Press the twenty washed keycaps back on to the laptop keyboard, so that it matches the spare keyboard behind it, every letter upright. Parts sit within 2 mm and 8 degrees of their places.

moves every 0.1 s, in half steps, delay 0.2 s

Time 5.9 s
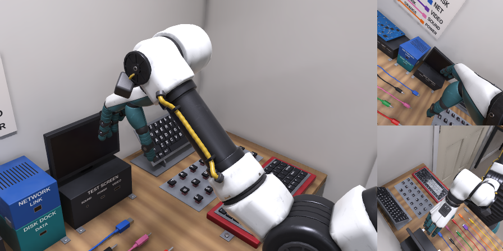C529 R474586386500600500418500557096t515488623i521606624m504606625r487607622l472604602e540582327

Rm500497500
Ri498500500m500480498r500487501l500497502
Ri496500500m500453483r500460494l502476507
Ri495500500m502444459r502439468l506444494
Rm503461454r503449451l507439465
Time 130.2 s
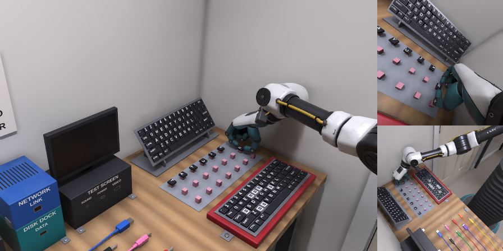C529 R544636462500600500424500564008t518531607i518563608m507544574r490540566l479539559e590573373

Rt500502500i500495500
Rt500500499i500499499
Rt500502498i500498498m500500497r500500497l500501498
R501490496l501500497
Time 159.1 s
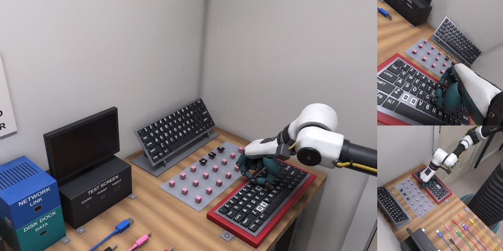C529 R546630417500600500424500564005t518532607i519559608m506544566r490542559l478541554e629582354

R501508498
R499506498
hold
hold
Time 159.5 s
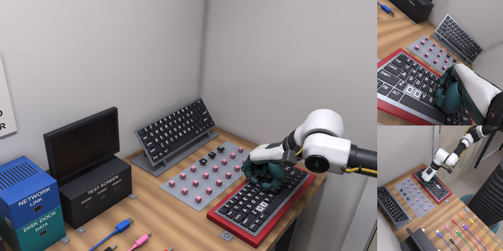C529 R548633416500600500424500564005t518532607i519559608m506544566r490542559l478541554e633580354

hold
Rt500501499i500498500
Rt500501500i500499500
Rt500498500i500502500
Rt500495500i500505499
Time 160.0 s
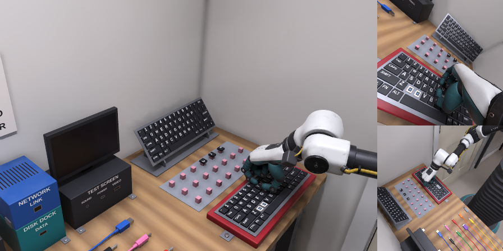C529 R548633416500600500424500564005t518532607i518559609m506544566r490542559l478541554e632580353

Rt500493501i499508499m500500502r500500502l500500501
Rt500497500m500499505r500498503
Ri499503500m500500506r500498503l500500502
Rm500500505r500499503
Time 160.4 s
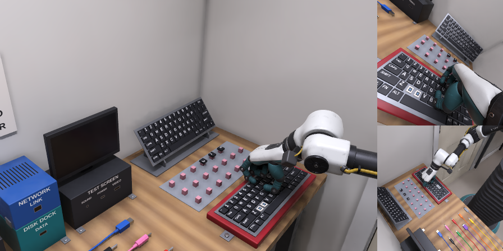C529 R548633416500600500424500564013t518526607i518565608m506544567r490541560l478541554e632580353

R498494499502500501500t500501499m500500503l500500502
R496488499503500505500m500500502r500500502
R489486505506500507500r500500502l500500502
R476490513508500508500m500500501l501498503
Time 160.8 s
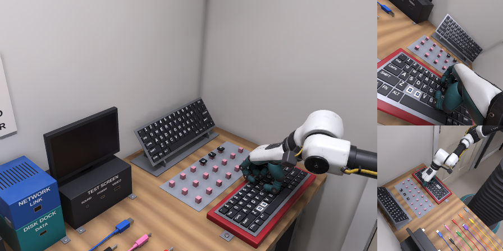C529 R548632416499600501424499564013t518527607i517567608m506544573r490540564l478541556e632580353

R475500513508500508500
R483506507
R494510502
R500508500
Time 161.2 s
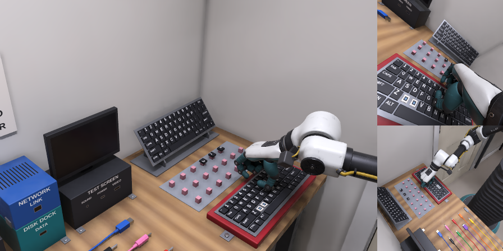C529 R544632418494600506424492564013t518527606i517567608m506544574r491540566l479539559e630582352

R500504500
R499502498
hold
hold
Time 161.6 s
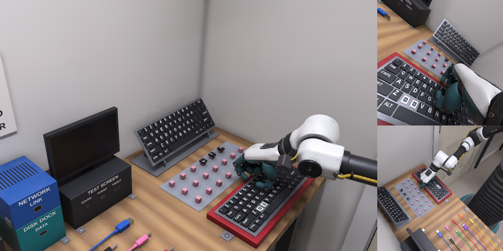C529 R544633419494600506424491564013t518528606i517567608m506544574r491540566l479539559e629584351

R499492498t499499501
R498482501
R489474507
R481474513498500499500
R468480527497500497500
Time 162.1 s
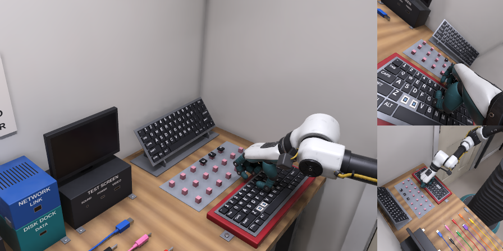C529 R544632419494600506424491564013t517527606i517567608m506544574r491540566l479539559e630583352

R455488539497500497500t501500500
R441494551497500497500
R433496559497500497500
R430498562499500496500
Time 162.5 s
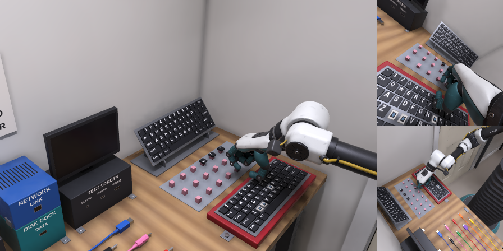C529 R538629424495600504424494564013t517527607i517567608m506544574r491540566l479539559e620586355

R429500560499500496500
R436506554499502496500
R448512545499502496500
R463518533499500496500
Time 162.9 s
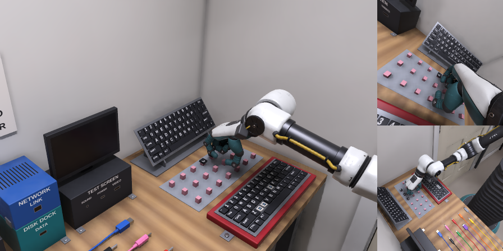C529 R525629437497600501423497564013t518527607i517567608m506544574r491540566l479539559e595587359

R477518521
R490516509
R496512501
R501508498
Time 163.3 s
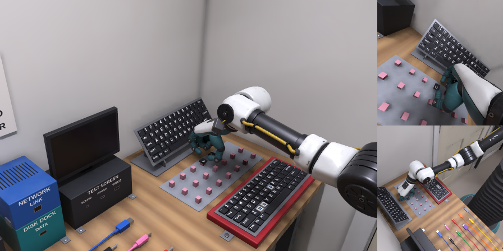C529 R516633444500600499423500564013t518527607i517567608m506544574r491540566l479539559e579583363

R501504498
hold
hold
hold
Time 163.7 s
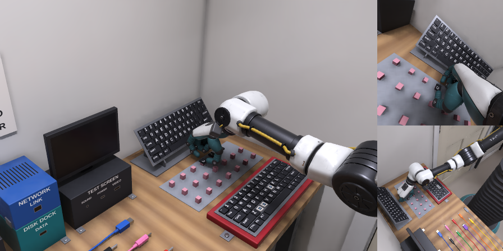C529 R516635445500600500423500564013t518527607i517567608m506544574r491540566l479539559e577582362

hold
hold
R503494495
hold
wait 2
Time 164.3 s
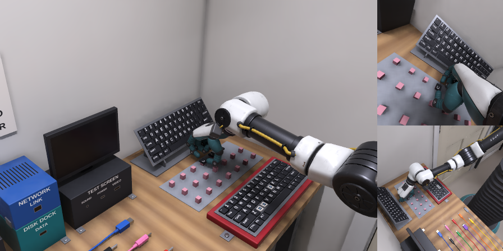C529 R516636445500600500424500564013t518527607i517567608m506544574r491540566l479539559e578583362

R501498498t500505500i501495500
R501500498
Ri501495500
Rt500502500i500495500
R499496496i500495500
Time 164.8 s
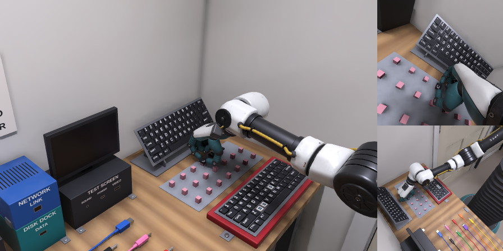C529 R516636445500600500424500564007t518531607i518563608m506544574r491540566l479539559e578583362

Rt500502500i500495500
R499496498t500499499i500499499
R499496498t500502498i500497498m500500498r500501498l500501498
R499490498m500500497r500500497l500500497
R501482496500502500500t500503499m500500497
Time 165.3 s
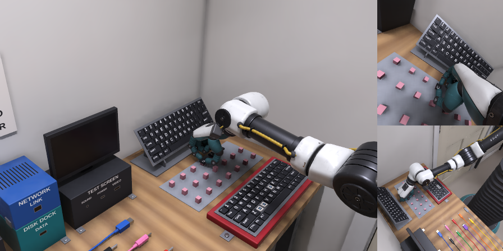C529 R516636445500600500424500564005t518532607i518559609m506544574r491540566l479539559e578583362

R506474492500512500500i501496499m500500497r500500497l500500498
R510472485500524500500i501496498m500500497l500501498
R515474477500532500500m500500497r499501498
R521478470499536498500
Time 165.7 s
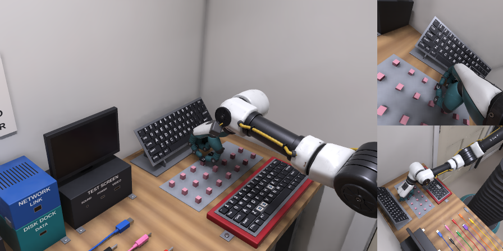C529 R516634445500600500424500565004t518532607i518559608m506544571r491540563l479539557e579583362

R527482462499540498500m500500498r500501498l500501498
R532484456500540500500
R533490454500540500500
R535494451500540500500
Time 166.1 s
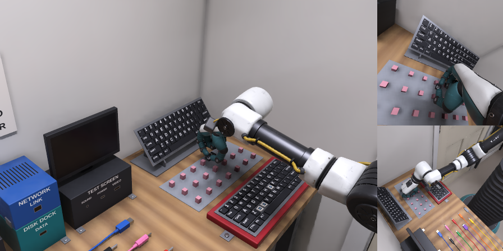C529 R520630439500600500445500583004t518532607i518559608m506544567r490541560l478540555e584589356

R535496451500540500500
R535496453499538498500
R533496454499540498500
R533496454499540498500
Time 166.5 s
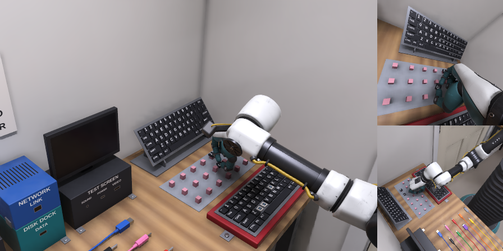C529 R527628430499600500470500595004t518532607i518559608m506544567r490541559l478541553e589594348

R533496452500540500500
R535498453500538500500
R535498453499538498500
R536498455498540499500
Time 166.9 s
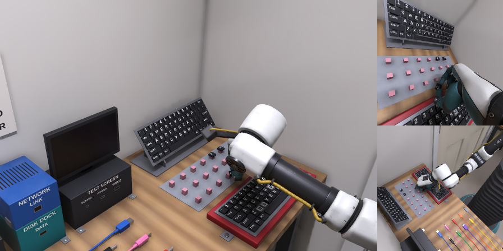C529 R534628421500600500497500600004t518532607i518559608m506544567r490541559l478541553e591598340

R535498453498540499500
R533500454500540500500
R531504454499538498500
R528506457499538498500
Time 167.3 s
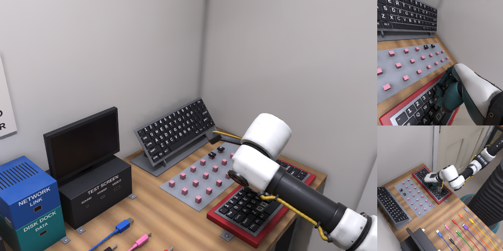C529 R541628411500600500525500597004t518532607i518559608m506544567r490541559l478541553e592601334

R523508463499540498500
R519508470500538500500
R513508480500530500500
R509508487499520498500
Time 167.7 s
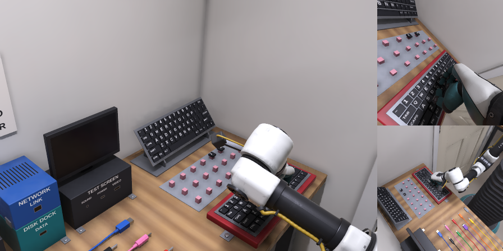C529 R547630403500600500551500586004t518532607i518559608m506544567r490541559l478541553e591602327

R503508495499512498500
R501506498
R499502498
hold
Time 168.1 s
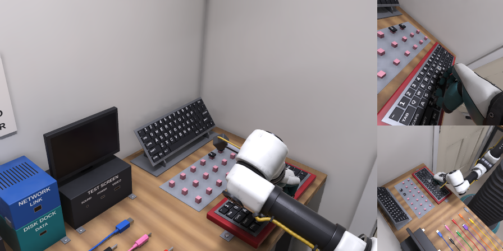C529 R549632400500600500564500577004t518532607i518559608m506544567r490541559l478541553e589602326

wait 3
R498498499
hold
R498498499
hold
hold
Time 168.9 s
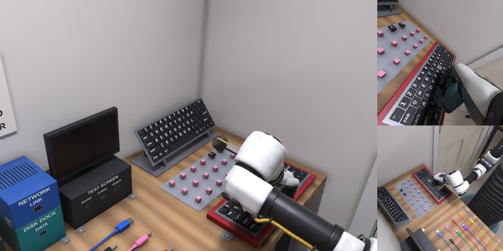C529 R549633400500600500565500576004t518532607i518559608m506544567r490541559l478541553e589602326

hold
R501498498
R503498497
hold
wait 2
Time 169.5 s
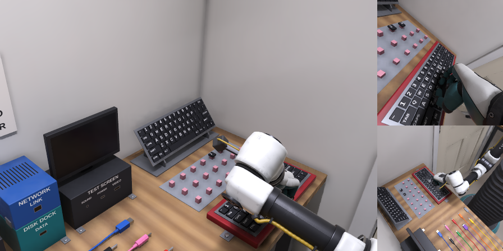C529 R550633400500600500564500576004t518532607i518559608m506544567r490541559l478541553e589602326

Rt500501499i500498499
R502498499t500500499i500499500
Rt500498500i500502500
Rt500495500i500505500
R499496498t500493502i499508500m500500502r500500502l500500501
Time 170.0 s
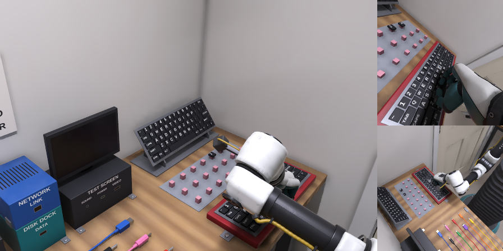C529 R550633400500600500564500576004t518532607i518559608m506544567r490541559l478541553e589602326

Rt500497500m500500505l501498503
Rm500500506
Rr500500502l500499503
R500494500502500499500i500500499m500500503
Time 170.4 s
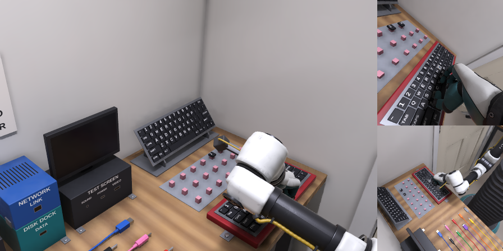C529 R550633400500600500565500576014t518526608i518566608m506544569r490541560l479540554e589602326

R501488502503500497500r499500502l500500502
R505486509507500494500r499500502
R514490521510500491500l500500502
R514498523511500493500r500500502
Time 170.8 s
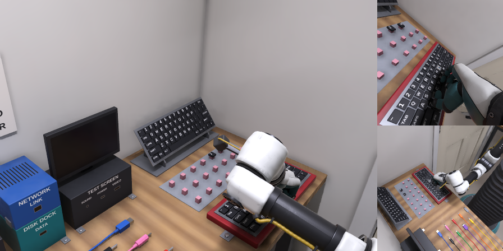C529 R550633401501600501565499576013t518527607i517567608m506543573r490541562l478539557e589602326

R507506512505500497500
R501510502
R499508496r500499501l501500500
hold
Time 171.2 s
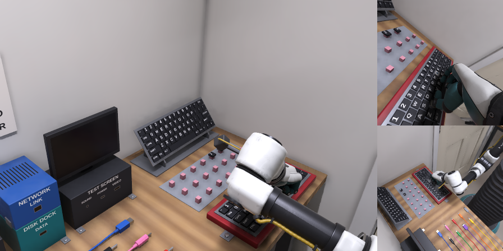C529 R552632405505600506564492576013t518527607i517567607m506543574r490541565l478539559e590602328

R501502496
hold
hold
R501492498t499499501
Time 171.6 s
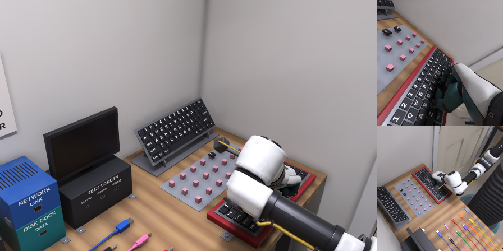C529 R552633405505600507564492576012t518528606i517567607m506543574r490540566l479539559e590602327

R501482498500498500500
R497474503500488500500
R492474510500478500500
R487478520500468500500
R481482528498464501500
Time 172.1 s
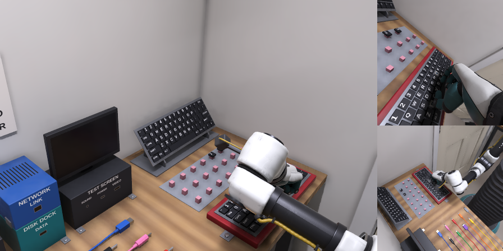C529 R552631405505600506562492578013t517527607i517567607m506543574r490540566l479539559e591602328

R474488536498462501500
R470492543499462502500
R468496544499462502500
R469494546498462501500
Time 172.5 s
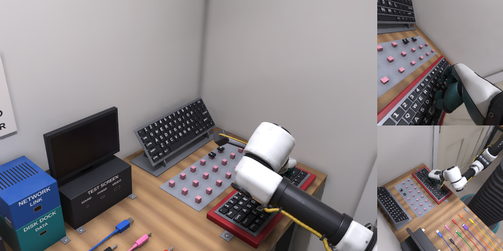C529 R549628411504600506542493591013t517527607i517567607m506543574r490540566l479539559e594601332

R471494545498462501500
R471494545499462502500
R471496545501462502500
R473496545500462500500
